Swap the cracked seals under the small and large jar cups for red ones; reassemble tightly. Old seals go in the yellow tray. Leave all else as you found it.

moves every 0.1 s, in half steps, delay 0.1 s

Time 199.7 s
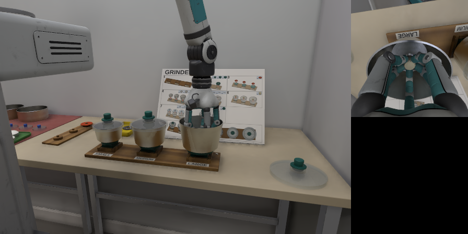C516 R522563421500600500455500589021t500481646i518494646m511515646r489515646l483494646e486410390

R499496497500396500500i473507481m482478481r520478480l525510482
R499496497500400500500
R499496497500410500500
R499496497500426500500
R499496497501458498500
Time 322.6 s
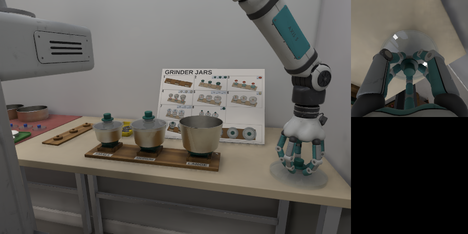C516 R590579396501600500463500407039t500473647i525492648m516522647r484522647l474492647e515452372

Rt500525486i468510478m480472479r520473479l531510479
Rt500526484i466511475m479470475r521471476l534511476
Rt500525485i467511476m479471477l533510477
Rr521472477
Rl533509478
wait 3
R498496499
hold
hold
R498478499
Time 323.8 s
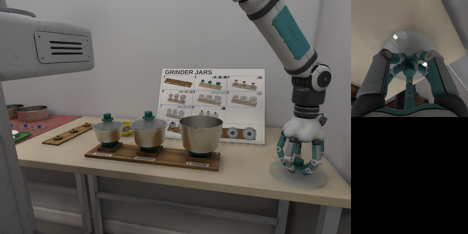C516 R590580396501600500463500407035t500475646i523492646m515521646r485521646l475493646e515452372

R497458501
R493430501
R487412502
R475400507
R460404514
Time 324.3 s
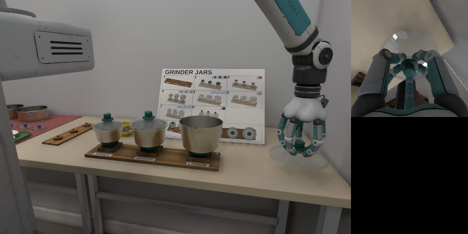C516 R588561397501600500463500407035t500475646i523492646m515521646r485521646l475493646e511435371

R443414520t500524486i468512477m480471477
R429426524
R417440529
R411454532
R407464535
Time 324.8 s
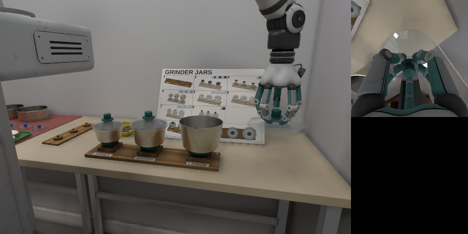C516 R568543405501600500463500407035t500475646i523492646m515521646r485521646l475493646e498412374

R405468534
R403468533
R403468533
R405468534
R405470534
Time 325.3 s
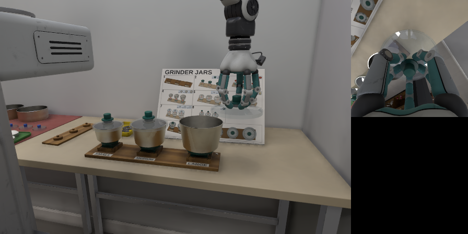C516 R542535414501600500463500407035t500475646i523492646m515521646r485521646l475493646e483398377

R412478531
R423490528
R438518520i468513477l534508478
R454542516
R475548509
